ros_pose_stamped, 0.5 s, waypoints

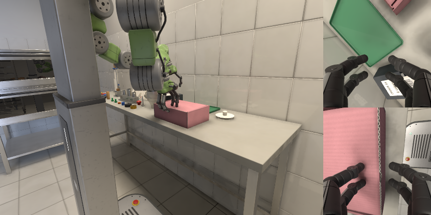R 321 -27 89, 24 0 -97, -97 2 -24, 46, tips 18 -31 147, 18 30 147, -18 31 146, -18 -31 146. L 574 178 157, 30 -19 -94, -64 69 -34, 38, tips 18 28 146, 18 -25 146, -18 -26 146, -18 25 146. Base. Camera -258 -660 315, 61 75 -26, 77 -64 -4
right_pose: {position: {x: 0.3206, y: -0.0272, z: 0.0889}, orientation: {x: -0.696, y: 0.707, z: -0.085, w: 0.087}}
right_gripper: {position: 0.0457}
right_thumb: {thumb_x: 0.0184, thumb_y: -0.0312, thumb_z: 0.1469}
right_index: {index_x: 0.0184, index_y: 0.0305, index_z: 0.1465}
right_middle: {middle_x: -0.0184, middle_y: 0.0306, middle_z: 0.1464}
right_ring: {ring_x: -0.0184, ring_y: -0.0314, ring_z: 0.1464}
left_pose: {position: {x: 0.5737, y: 0.1781, z: 0.1575}, orientation: {x: -0.369, y: 0.912, z: -0.146, w: 0.106}}
left_gripper: {position: 0.0375}
left_thumb: {thumb_x: 0.0182, thumb_y: 0.0283, thumb_z: 0.1462}
left_index: {index_x: 0.0184, index_y: -0.0252, index_z: 0.1462}
left_middle: {middle_x: -0.0184, middle_y: -0.0259, middle_z: 0.1460}
left_ring: {ring_x: -0.0184, ring_y: 0.0251, ring_z: 0.1462}
base: {forward: 0.0000, left: 0.0000, turn_left: 0.000}

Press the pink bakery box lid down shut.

right_pose: {position: {x: 0.3201, y: -0.0274, z: 0.0876}, orientation: {x: -0.697, y: 0.707, z: -0.086, w: 0.085}}
right_gripper: {position: 0.0458}
right_thumb: {thumb_x: 0.0184, thumb_y: -0.0310, thumb_z: 0.1469}
right_index: {index_x: 0.0184, index_y: 0.0308, index_z: 0.1467}
right_middle: {middle_x: -0.0184, middle_y: 0.0301, middle_z: 0.1465}
right_ring: {ring_x: -0.0184, ring_y: -0.0278, ring_z: 0.1464}
left_pose: {position: {x: 0.5845, y: 0.2990, z: 0.1492}, orientation: {x: -0.585, y: 0.770, z: -0.198, w: 0.157}}
left_gripper: {position: 0.0395}
left_thumb: {thumb_x: 0.0182, thumb_y: 0.0273, thumb_z: 0.1462}
left_index: {index_x: 0.0184, index_y: -0.0280, index_z: 0.1470}
left_middle: {middle_x: -0.0184, middle_y: -0.0278, middle_z: 0.1467}
left_ring: {ring_x: -0.0184, ring_y: 0.0278, ring_z: 0.1470}
base: {forward: 0.0000, left: -0.0001, turn_left: 0.000}
